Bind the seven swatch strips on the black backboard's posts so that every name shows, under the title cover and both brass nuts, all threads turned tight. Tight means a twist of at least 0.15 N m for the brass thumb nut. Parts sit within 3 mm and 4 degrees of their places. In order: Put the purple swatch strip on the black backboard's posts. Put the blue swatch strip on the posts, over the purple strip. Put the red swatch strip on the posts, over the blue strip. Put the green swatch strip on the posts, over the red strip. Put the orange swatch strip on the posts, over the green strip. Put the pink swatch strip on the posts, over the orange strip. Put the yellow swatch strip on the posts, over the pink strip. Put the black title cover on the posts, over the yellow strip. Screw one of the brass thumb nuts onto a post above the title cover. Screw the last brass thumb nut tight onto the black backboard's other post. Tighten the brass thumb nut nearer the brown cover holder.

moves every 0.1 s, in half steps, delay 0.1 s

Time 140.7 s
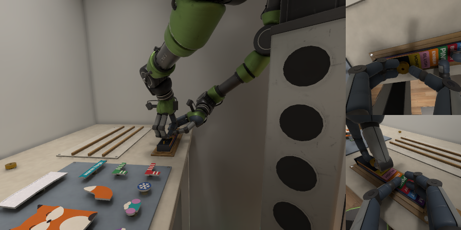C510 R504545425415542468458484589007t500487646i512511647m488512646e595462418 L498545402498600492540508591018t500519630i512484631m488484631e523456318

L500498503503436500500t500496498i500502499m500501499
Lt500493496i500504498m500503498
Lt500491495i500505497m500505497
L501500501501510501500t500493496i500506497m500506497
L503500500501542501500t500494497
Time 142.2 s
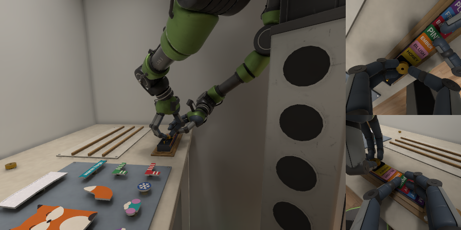C510 R504544425415542468458484589007t500487646i512511647m488511647e595462418 L498545403494600497587507549016t500517629i512484631m488484631e523458324

Lm500506496
hold
hold
L500500500500526500500
L501500499500552500500t500491496i500510495m500509495
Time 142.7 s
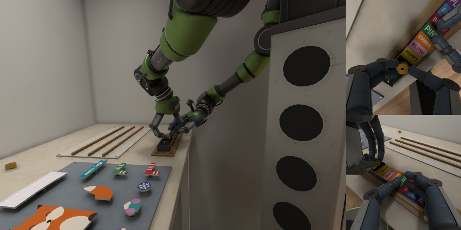C510 R504544425415542468458484589007t500487646i512511647m488511647e595462418 L498545403495600497590506544017t500517629i512484631m488483631e522458325

L501502499500574503500t500488494i500512494m500511494
L501500499499584501500t500490495i500511495m500510495
L501500499500586500500t500492496i500510495m500509495
L501500499500588500500t500493497i500509495
L501500499500588500500
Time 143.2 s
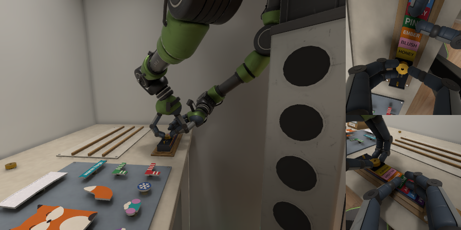C510 R504544425415542468458484589007t500487646i512511647m488511647e595462418 L498545402493600501600507494016t500516629i512484631m488483631e519459329

L500500500500588500500t500492496
L500500500500588500500t500493497
L500500497499588499500
L500500500499588499500t500492496i500510494m500510495
L500500500500588500500m500509495
